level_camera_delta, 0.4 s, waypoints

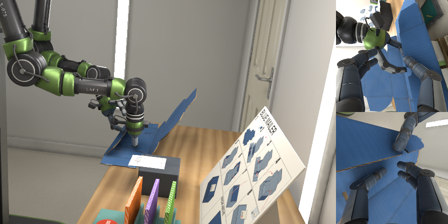R -75 472 1308, 1 65 76, -4 -76 65, 23, tips 0 -20 146, 12 19 147, -12 20 146. L -125 419 1306, 62 31 -72, -20 95 23, 57, tips 0 35 145, 12 -39 146, -12 -39 146. Base. Camera 503, 3 27 96, 100 -9 0

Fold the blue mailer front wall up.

R497506500500500501518t500482502i500500500m500500500 L482493502497507497506t500507500i500500500m500500500 B500500500
